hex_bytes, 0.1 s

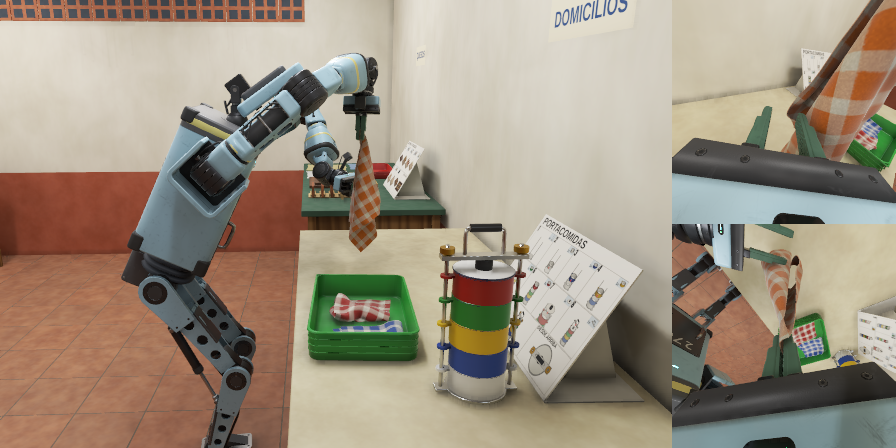R 75 153 1665, -6 96 -26, 98 0 -19, 2. L 118 339 1738, 76 17 -63, -64 0 -77, 34. Base. Camera 580, 0 25 97, 100 0 0

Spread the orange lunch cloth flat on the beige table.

800800800800800800FFF8017F980E7877FD815B15800800800
